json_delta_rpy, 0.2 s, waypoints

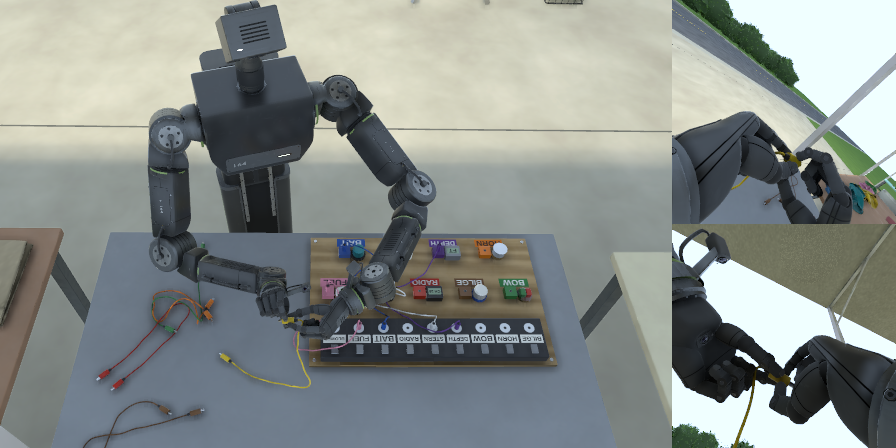R 595 -67 340, 100 -2 5, -5 -14 99, 3, tips 15 27 90, 15 49 91, 5 37 56, -8 35 50, -18 34 45. L 592 -50 340, -36 -92 -14, -93 36 2, 2, tips 12 -28 105, 13 -48 105, 6 -37 60, -8 -34 53, -18 -33 48. Base. Camera 1162 -169 1436, -57 21 -79, 31 95 3

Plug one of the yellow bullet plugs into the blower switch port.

{"right": {"position": {"x": -0.1, "y": 0.4, "z": -0.1}, "rotation": {"roll": -0.1, "pitch": 0.0, "yaw": 0.0}, "grip": 0.00, "thumb": {"thumb_x": -0.2, "thumb_y": 3.0, "thumb_z": -1.4}, "index": {"index_x": 1.1, "index_y": -3.7, "index_z": -1.0}, "middle": {"middle_x": 0.0, "middle_y": 0.0, "middle_z": 0.1}, "ring": {"ring_x": -0.1, "ring_y": 0.0, "ring_z": 0.0}, "little": {"little_x": 0.3, "little_y": 0.0, "little_z": 0.1}}, "left": {"position": {"x": 0.0, "y": -0.2, "z": 0.1}, "grip": 0.00, "thumb": {"thumb_x": 1.2, "thumb_y": -14.5, "thumb_z": -4.8}, "index": {"index_x": 2.0, "index_y": 12.7, "index_z": -4.7}, "middle": {"middle_x": 0.0, "middle_y": 0.0, "middle_z": -2.4}, "ring": {"ring_x": 0.0, "ring_y": 0.0, "ring_z": -1.6}, "little": {"little_x": 0.9, "little_y": 0.0, "little_z": -1.6}}}
